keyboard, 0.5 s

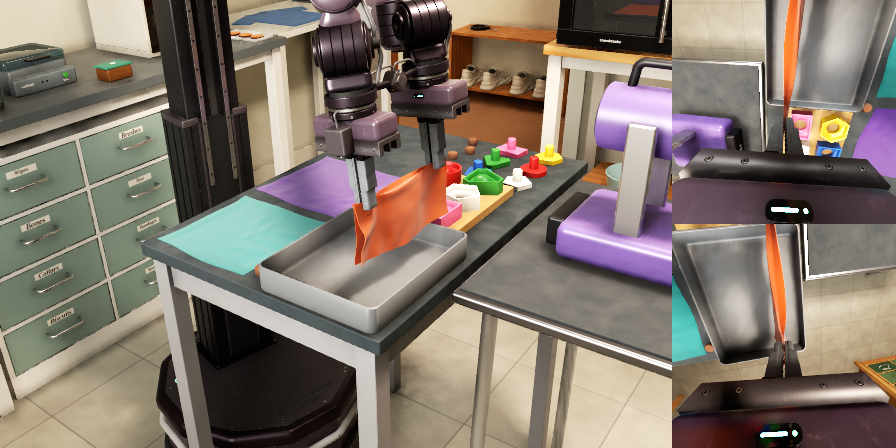R 21 408 881, 10 99 -8, 75 -13 -64, 3. L 133 407 1013, 10 99 -8, -75 13 65, 3. Base. Camera 570, -2 45 89, 100 5 0

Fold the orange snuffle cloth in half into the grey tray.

R> d1 f1 s33 q2 x1 L> a4 f2 s28 k1 q2 x1
